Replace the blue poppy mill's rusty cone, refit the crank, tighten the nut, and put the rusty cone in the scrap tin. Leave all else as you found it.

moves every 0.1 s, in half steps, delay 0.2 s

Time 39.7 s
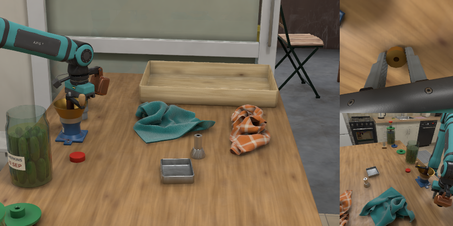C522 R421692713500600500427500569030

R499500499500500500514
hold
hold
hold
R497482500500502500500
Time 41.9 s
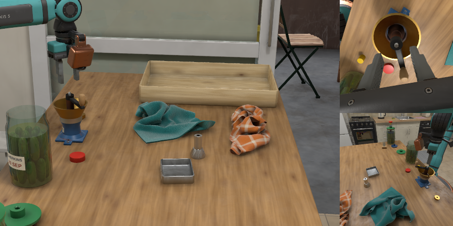C522 R419645674500600500578500563044

R497520500500496500500
R497540500
R497558500500496500500
R497562500
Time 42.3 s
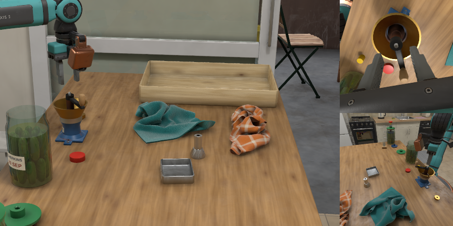C522 R419648674500600500577500564044

R499552502
R499538502
R499520502
hold
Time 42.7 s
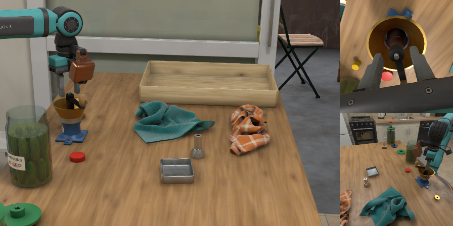C522 R419658674500600500576500565044

hold
hold
R498498499500500500460
R498498499500500500460
R498498499500500500462
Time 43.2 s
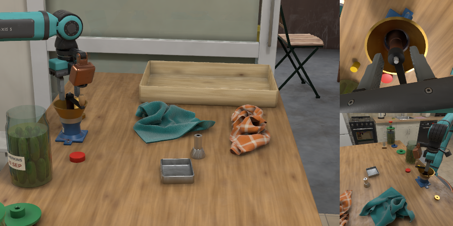C522 R419659674500600500576500565044

hold
R499496502
R499478502
R499458502
R500442500500502500500
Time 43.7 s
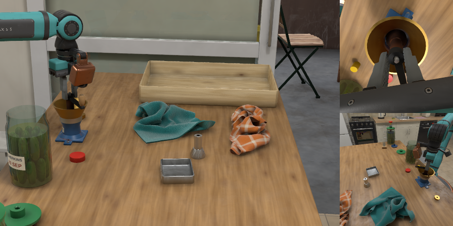C522 R419659674500600500576500565024

R507444495500504500500
R528468482500510500500
R552500465498514499500
R580540449498522499500
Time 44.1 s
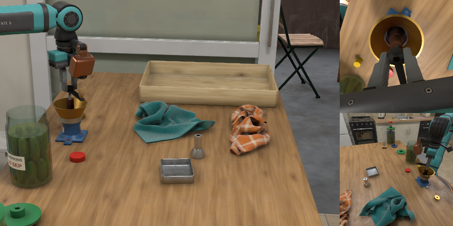C522 R420650673500600500577500564024

R595568439498528499500
R600592436498532499500
R596604436498532499500
R588616440498532499500
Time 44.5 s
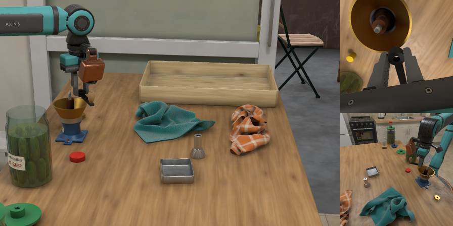C522 R434657665499600501585500553024

R577622448498532499500
R554618463499526497500
R531608478499520497500
R512582489499512497500
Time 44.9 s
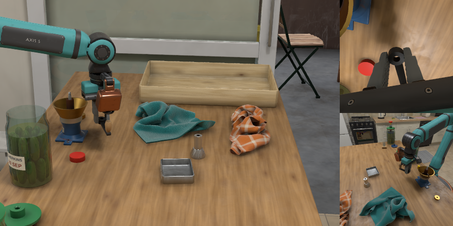C522 R449678655499600501594501535024

R504556495
R501526498
hold
hold
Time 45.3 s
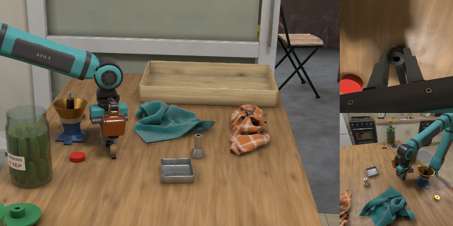C522 R452692653500600500596500528024

hold
R498500499500500500516
hold
R498500501
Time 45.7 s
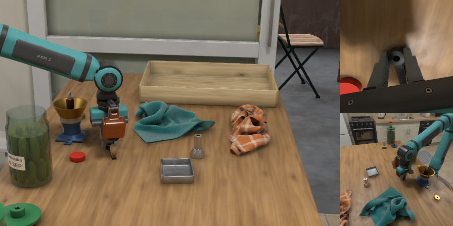C522 R452692653500600499596500528025

hold
R498494501
R498476499502498501500
R496450501502494501500
R486416506500484500500
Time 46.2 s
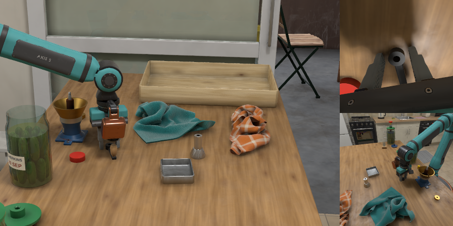C522 R452692653500600499596500528040

R474388517500472500500
R454376529500462500500
R437378540500458500500
R420388549500458500500
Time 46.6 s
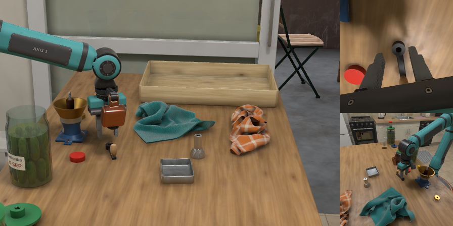C522 R449677655500600500592500539040

R410398556500458500500
R402412561502458501500
R397426564502458501500
R406452557502464501500
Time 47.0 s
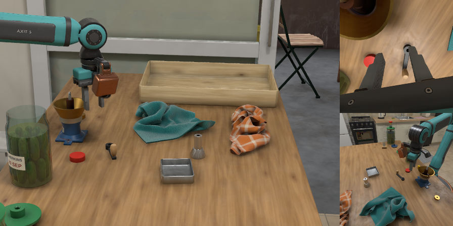C522 R436658663500600499579500561040

R424480546501472501500
R453516531501482501500
R476546515501490502500
R492564506
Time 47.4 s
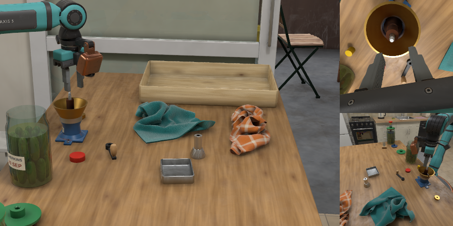C522 R421650672501600500565500576040

R497568503500498500500
R498558501
R498542501
R498522501
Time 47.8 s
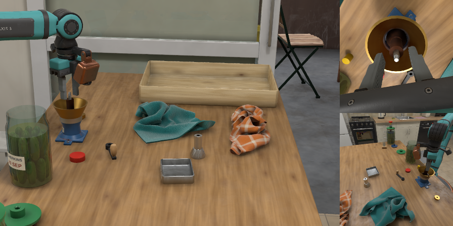C522 R419661674500600500562500578040

hold
hold
hold
R500498500500500500460
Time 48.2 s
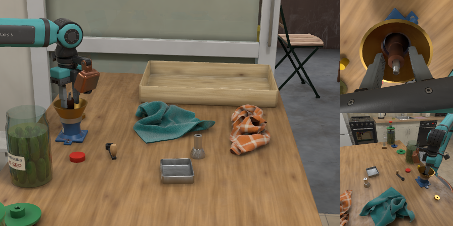C522 R419666674500600500562500578040

hold
hold
R497500500
R497496500
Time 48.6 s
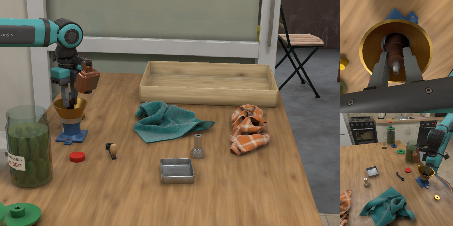C522 R419665674500600500562500578024

R497474500
R498446501
R498414501
R498396501
R498388501
